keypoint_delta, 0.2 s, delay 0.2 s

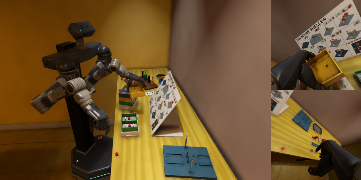R -180 552 651, -8 97 -23, 95 1 -32, 39, tips 15 9 124, 15 84 125, 6 43 74, -10 40 66, -22 39 60. L -6 586 1146, 13 99 4, -96 13 -24, 96, tips 15 15 121, 21 -104 125, 5 -101 126, -12 -102 122, -27 -96 107. Base. Camera 795, -1 46 89, 100 2 0

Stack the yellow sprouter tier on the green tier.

R500500500504501498495500501t500499500i500499500m500500500r500500500l500500500 L479526408504498507493502482t499494501i499509503m500505500r500501500l500498500
